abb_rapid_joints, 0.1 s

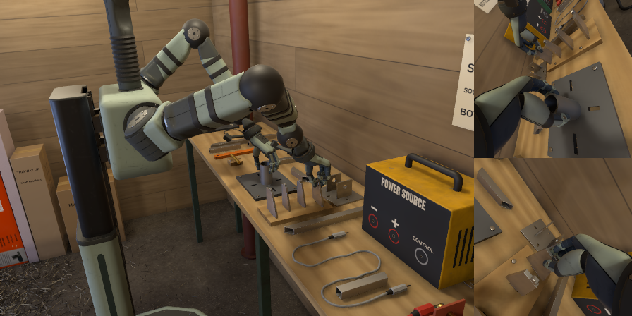R joints 124 41 43 115 40 20 -30, 525 -201 73, 1 0 -100, 99 11 1, 1, tips 14 37 103, 18 52 105, 4 49 103, -8 34 56. L joints 138 -10 16 117 -16 12 -37, 447 -7 64, 4 3 -100, -57 82 0, 38, tips 13 -13 105, 20 -61 105, 5 -64 106, -8 -37 47. Torso joints 726. Base. Camera -7 -1084 572, 29 88 -37, 94 -33 -6
T_ROB_R: MoveAbsJ [124.0,41.1,42.7,115.0,40.3,19.6,-30.4], vmax, fine, tool0;
T_ROB_R: g_MoveTo 0.6;
T_ROB_R: Set_thumb [14.3,36.9,103.1];
T_ROB_R: Set_index [18.0,51.5,104.7];
T_ROB_R: Set_middle [4.1,48.8,103.2];
T_ROB_R: Set_ring [-8.3,33.5,55.7];
T_ROB_L: MoveAbsJ [138.0,-10.4,16.4,117.2,-16.4,11.9,-36.8], vmax, fine, tool0;
T_ROB_L: g_MoveTo 37.7;
T_ROB_L: Set_thumb [13.3,-12.5,104.9];
T_ROB_L: Set_index [20.4,-61.4,105.3];
T_ROB_L: Set_middle [5.3,-64.2,105.5];
T_ROB_L: Set_ring [-8.4,-36.6,47.1];
Set_torso [725.6];
Set_base [0.0,0.0,0.0];

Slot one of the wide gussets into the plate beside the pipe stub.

T_ROB_R: MoveAbsJ [124.7,41.1,42.9,115.1,40.8,19.1,-30.1], vmax, fine, tool0;
T_ROB_R: g_MoveTo 0.0;
T_ROB_R: Set_thumb [14.1,52.0,96.1];
T_ROB_R: Set_index [17.5,46.1,103.1];
T_ROB_R: Set_middle [3.8,42.4,100.0];
T_ROB_R: Set_ring [-8.3,33.4,55.7];
T_ROB_L: MoveAbsJ [138.9,-10.2,16.6,117.5,-16.4,11.3,-36.6], vmax, fine, tool0;
T_ROB_L: g_MoveTo 37.8;
T_ROB_L: Set_thumb [13.5,-13.4,104.7];
T_ROB_L: Set_index [20.2,-61.5,105.1];
T_ROB_L: Set_middle [5.3,-65.2,105.5];
T_ROB_L: Set_ring [-8.4,-36.7,47.1];
Set_base [-0.1,-0.2,0.0];
